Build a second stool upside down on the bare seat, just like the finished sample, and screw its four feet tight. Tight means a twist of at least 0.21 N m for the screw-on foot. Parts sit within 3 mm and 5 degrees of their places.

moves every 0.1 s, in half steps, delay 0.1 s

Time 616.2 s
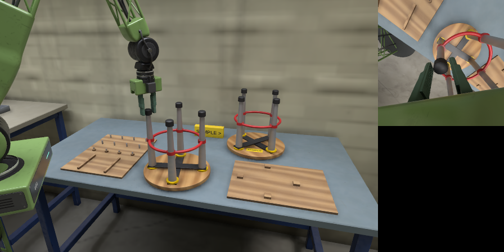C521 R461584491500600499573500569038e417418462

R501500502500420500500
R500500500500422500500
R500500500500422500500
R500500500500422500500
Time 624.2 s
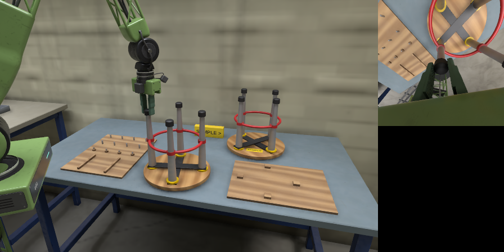C521 R461584491499600500574500433037e417418462

hold
R500500500500484500500
R500500500500450500500
R500500500500426500500
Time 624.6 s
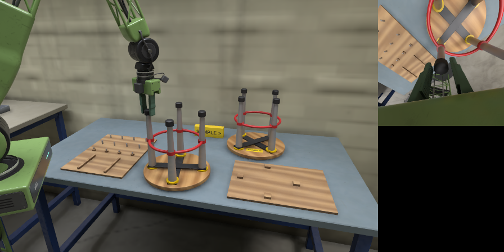C521 R461584491499600500576500436039e417418462

R500500500500418500500
R500500500500418500500
R500500500500418500500
R500500500500418500500
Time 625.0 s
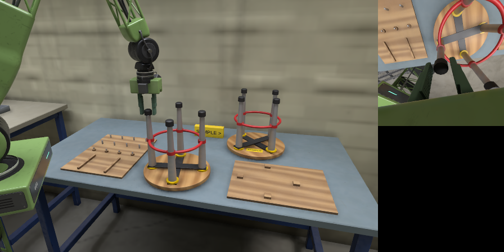C521 R461584491500600500600500490039e417418462

R500498500500420500500
R499498498500420500500
R499500498500418500500
R500502500501418502500
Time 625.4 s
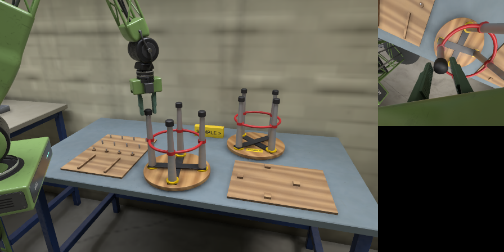C521 R461584491500600499586500551039e417418462

R500500500501420502500
R502500499500422500500
R500500500500422500500
R501500502500422500500
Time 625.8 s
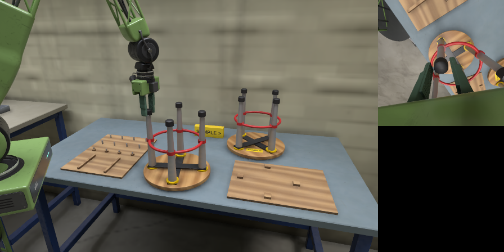C521 R461584491500600500540500592039e417418462

R500500500500422500500
R500500500500420500500
R500500500500420500500
R500500500500422500500
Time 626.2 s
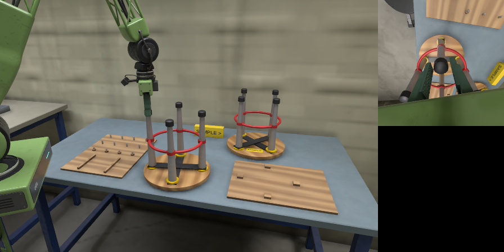C521 R461584491500600500480501598039e417418462

R500500500500422500500
R500500500500422500500
R500500500500422500500
R500500500500422500500
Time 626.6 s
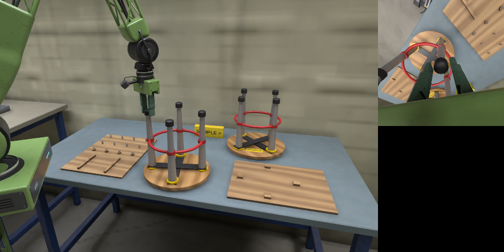C521 R461584491500600500428500569039e417418462

R500500500500422500500
R500500500500422500500
R500500500500422500500
R500500500500422500500
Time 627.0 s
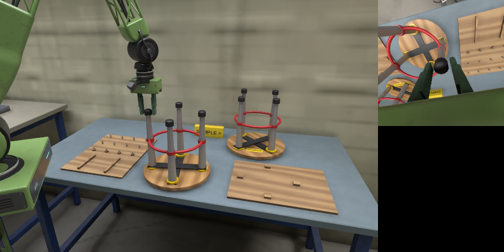C521 R461584491501600500401501515039e417418462

R500500500500422500500
R500500500500422500500
R500500500500422500500
R500500500500422500500
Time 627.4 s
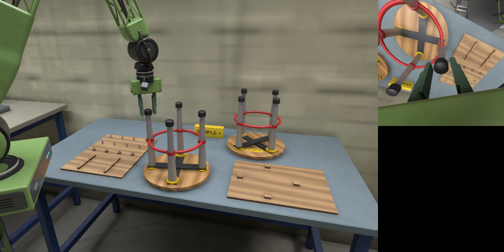C521 R461584491500600500410500456039e417418462

R500500500500422500500
R500500500500420500500
R500500500500420500500
R500500500500422500500
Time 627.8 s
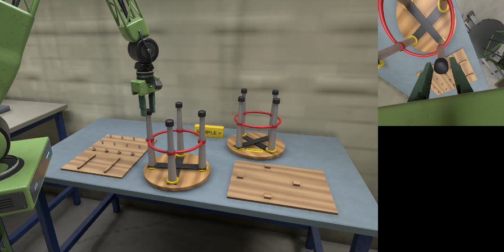C521 R461584491500600500452500412039e417418462

R500500500500422500500
R500500500500422500500
R500500500500428500500
R500500500500456500500
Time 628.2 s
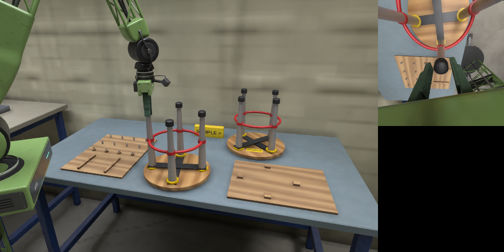C521 R461584491500600500517500401039e417418462

R500500500500486500500
R500500500500498500500
hold
R500500500500500500485
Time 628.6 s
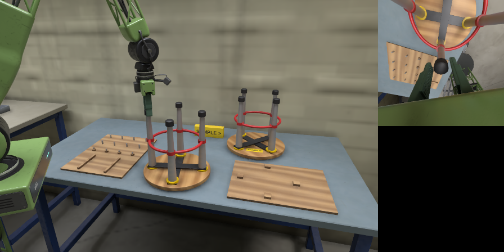C521 R461584491500600500530500405039e417418462

hold
hold
hold
hold
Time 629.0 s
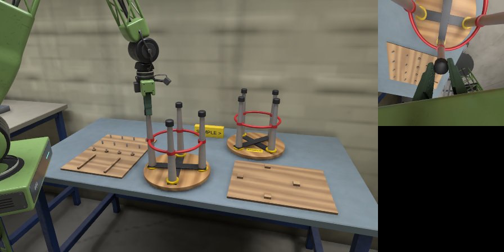C521 R461584491500600500530500405029e417418462

R500500500500500500493
R500500500500506500500
R500500500500534500500
R500500500500564500504
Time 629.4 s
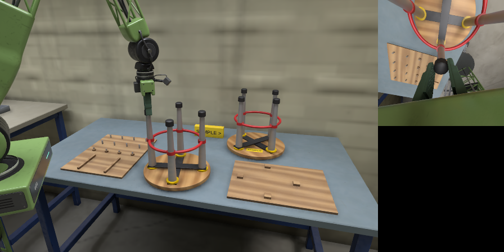C521 R461584491500600500525500403028e417418462

R500500500500576500500
R500500500500578500500
R500500500500578500500
R501500502500578500500
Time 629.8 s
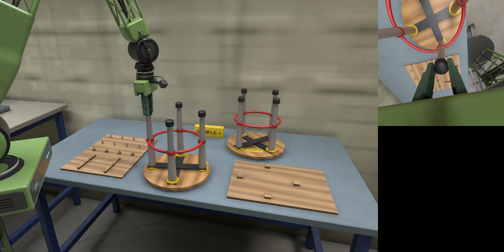C521 R461584491500600500467500405028e417418462

R501500502500580500500
R501500502500580500500
R501500502500578500500
R501500502500578500500
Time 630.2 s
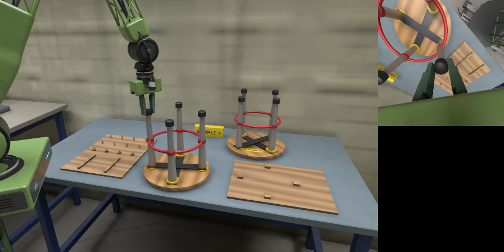C521 R461584491500600500419500441028e417418462

R501500502500578500500
R501500502500578500500
R501500502500578500500
R501500502500580500500
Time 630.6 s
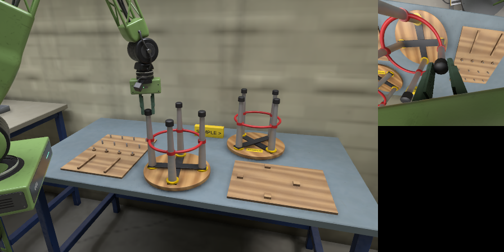C521 R461584491500600500400500506028e417418462

R502500501500580500500
R502500501500578500500
R502500501500578500500
R502500501500578500500
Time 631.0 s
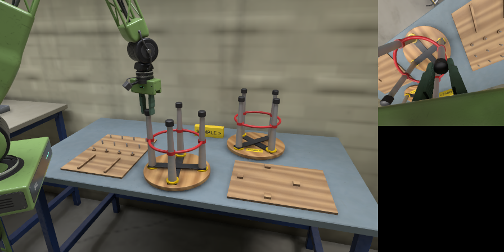C521 R461584491500600500417501556028e417418462

R502500501500578500500
R502500501500578500500
R502500501500578500500
R502500501500578500500
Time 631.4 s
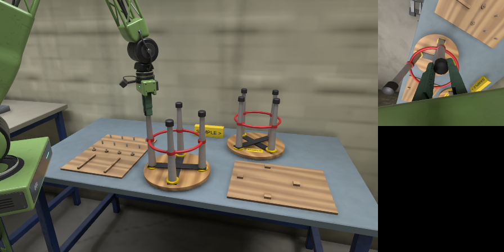C521 R461585491500600500464501593028e417418462

R502500501500580500500
R502500499500580500500
R502500499500578500500
R502500499500578500500
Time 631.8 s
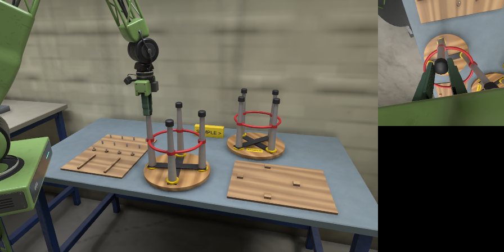C521 R461585491500600500524500597028e417418462

R502500499500578500500
R502500499500580500500
R502500499500582500500
R502500499500582500500
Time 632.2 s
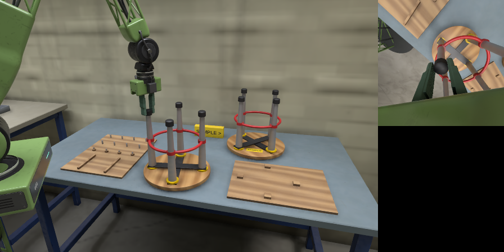C521 R461585491499600500576501565028e417418462

R502500499500582500500
R502500499500582500500
R502500499500580500500
R502500499500580500500
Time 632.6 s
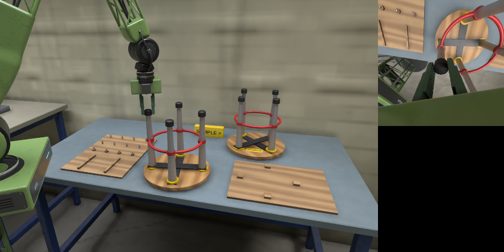C521 R461585491499600500600501508028e417418462

R502500499500582500500
R500500500500580500500
R500500500498578501500
R500500500498560501515
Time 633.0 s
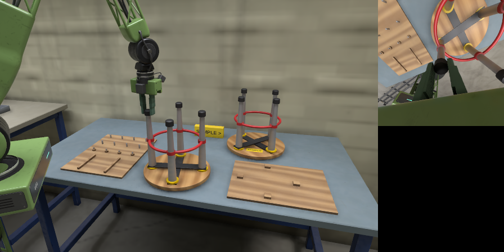C521 R461585491499600500586501448028e417418462

R500500500500528500510
hold
hold
R500500500500482500500
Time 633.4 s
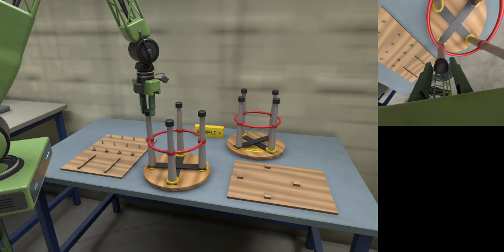C521 R461585491499600500574501432039e417418462

R500500500500448500500
R500500500500424500500
R500500500500418500500
R499500498500418500500
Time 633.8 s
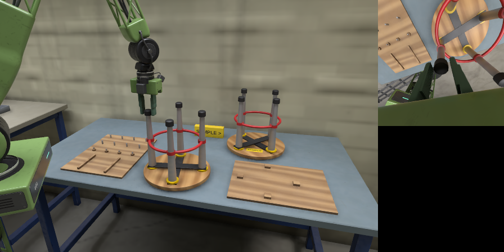C521 R461585491499600500595501469039e417418462

R499500498500418500500
R500500500500420500500
R500500500500420500500
R500500500500418500500
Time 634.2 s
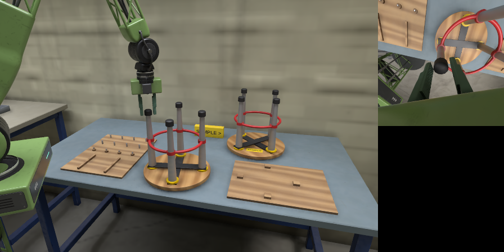C521 R461585491500600499595501531039e417418462

R500500500500418500500
R500500500500420500500
R500500500500420500500
R500500500500420500500
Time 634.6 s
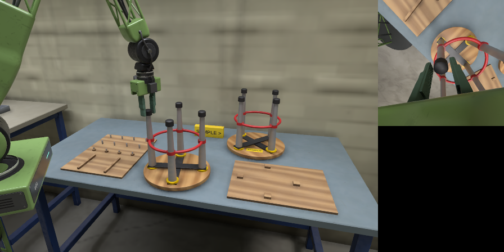C521 R461585491500600499559501581039e417418462

R500500500500422500500
R502500499500422500500
R502500499500422500500
R500500500500422500500
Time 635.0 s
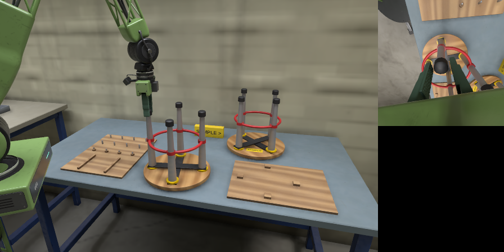C521 R461585491501600500494501600039e417418462

R500500500500422500500
R500500500500422500500
R500500500500422500500
R500500500500422500500
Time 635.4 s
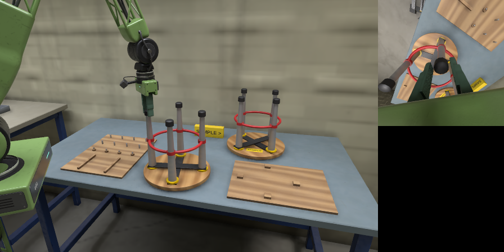C521 R461585491501600500438501579039e417418462

R501500502500422500500
R501500502500422500500
R500500500500420500500
R500500500500420500500
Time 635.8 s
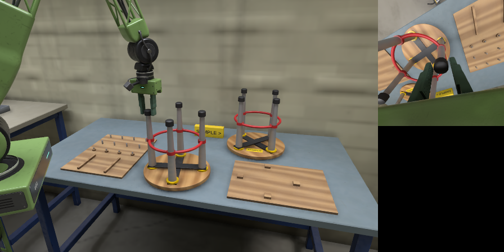C521 R461585491501600500407501536039e417418462

R500500500500422500500
R500500500500422500500
R500500500500422500500
R500500500500422500500
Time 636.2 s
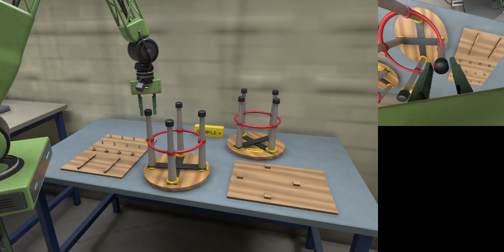C521 R461585491500600501403500476039e417418462

R500500500500422500500
R500500500500422500500
R500500500500422500500
R500500500500422500500
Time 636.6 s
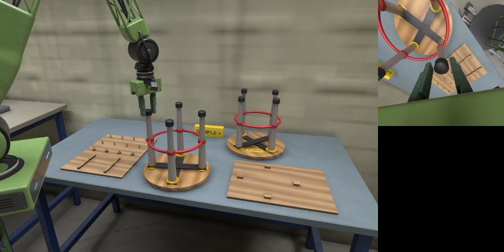C521 R461585491500600501434500425039e417418462

R500500500500422500500
R500500500500422500500
R500500500500422500500
R500500500500420500500
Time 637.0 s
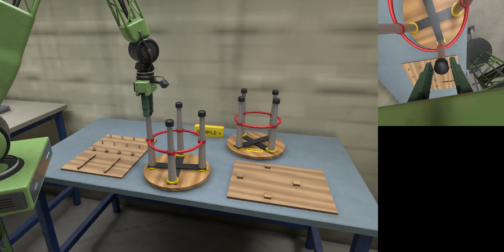C521 R461585491500600500489500401039e417418462

R500500500500428500500
R500500500500460500500
R500500500500488500500
hold
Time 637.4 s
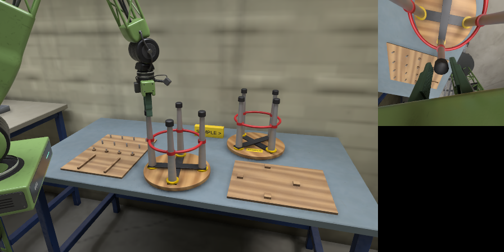C521 R461585491499600500530500405039e418419462

hold
R498500501500500500485
hold
hold
R500498500
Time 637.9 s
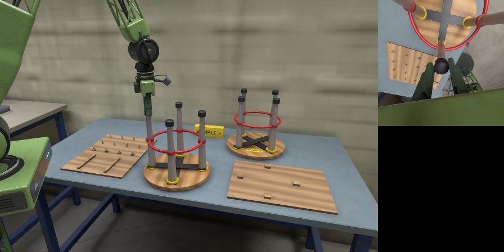C521 R461585491499600500530500405029e418418462

R500498500500508500500
R500498500500538500493
R500498500500566500500
R500498500500578500500
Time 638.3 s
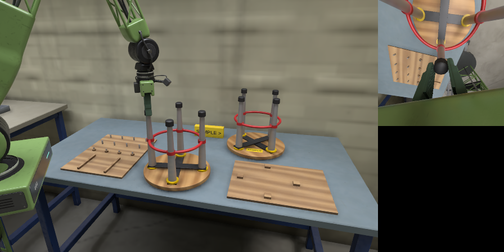C521 R461585491499600500518500402028e418418462

R500498500500580500504
R500498500500580500500
R500498500500578500500
R500498500500578500500
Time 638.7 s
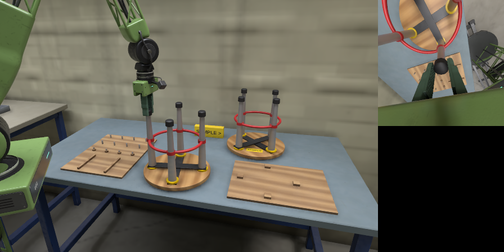C521 R461585491500600501451500413028e417418462

R500498500500580500500
R502498499500580500500
R502498501500578500500
R502498501500578500500
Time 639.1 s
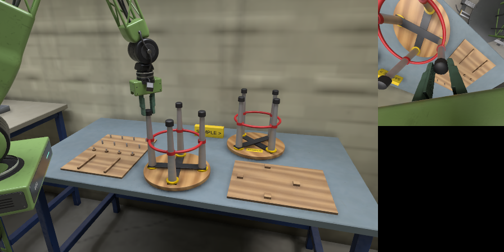C521 R461585491500600501413500450028e417418462

R502498499500580500500
R502498499500580500500
R502498499500580500500
R502498501500580500500
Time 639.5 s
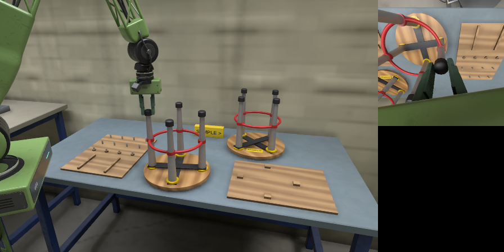C521 R461585491500600501401500517028e417418462

R502498499500578500500
R502498499500578500500
R502498499498580501500
R502498499498580501500
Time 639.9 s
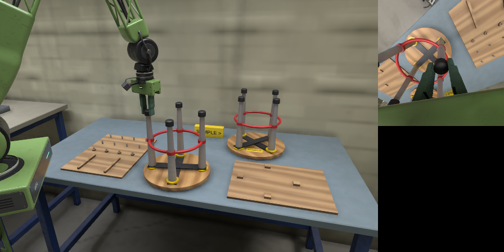C521 R461585491500600500429500570028e417418462

R502498499500572500500
R502498499499564498500
R502498499499560498500
R502498499500560500500
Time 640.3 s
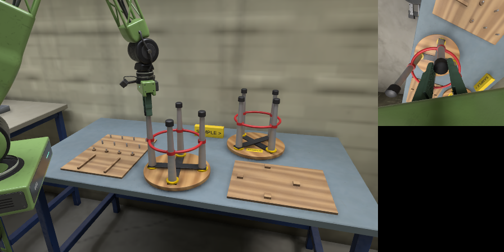C521 R461585491500600499474501597029e417418462

R500500500500560500500
R500500500500560500500
R500500500500560500500
R502500499500560500490
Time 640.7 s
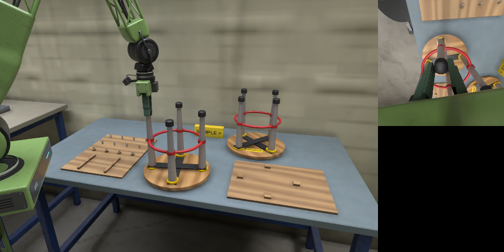C521 R461585491500600500513500599029e417418462

R500500500500560500500
R500500500500558500500
R498500501500538500500
R498500501500514500500
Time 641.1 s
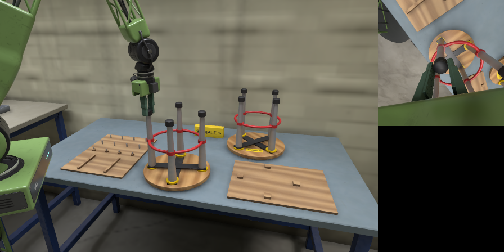C521 R461585491500600500557500582029e417418462

hold
R500498500500502500504
hold
hold
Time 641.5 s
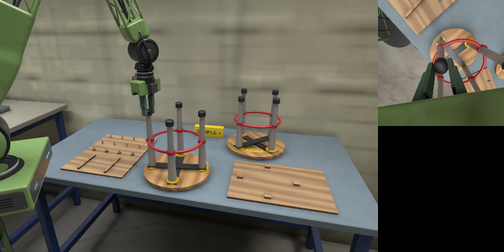C521 R461585491500600500559500580028e417418462

hold
hold
R498498501
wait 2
R498498501500516500500
R498498501500530500500
R500498500500534500500
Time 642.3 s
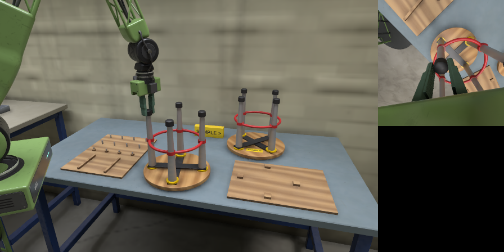C521 R461585491500600500567500574029e417418462

R500498500500534500500
R500498500500522500500
hold
hold
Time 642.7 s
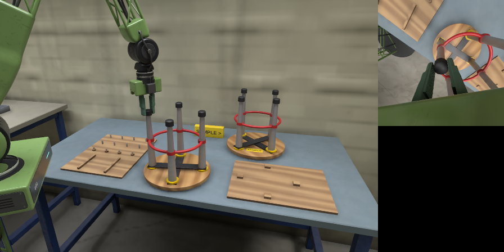C521 R461585491500600500578500563029e417418462

R500498500500502500515
R500498500500502500510
hold
hold
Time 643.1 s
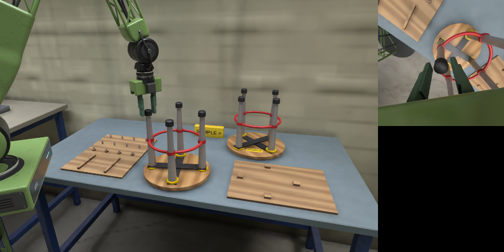C521 R461585491500600500578500562039e417418462

R500496500
R500476500
R496452499500500500532
R486422496
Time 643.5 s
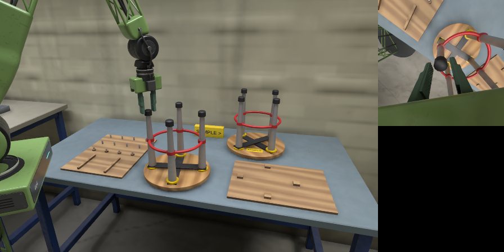C521 R461581491500600500578500562039e415417461

R477400494
R461394486
R447406482
R448434484
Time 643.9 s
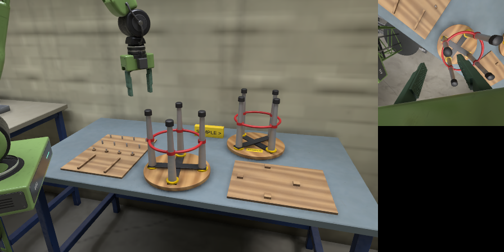C521 R452557488500600500578500562071e390406445

R459462487
R477486494
hold
hold
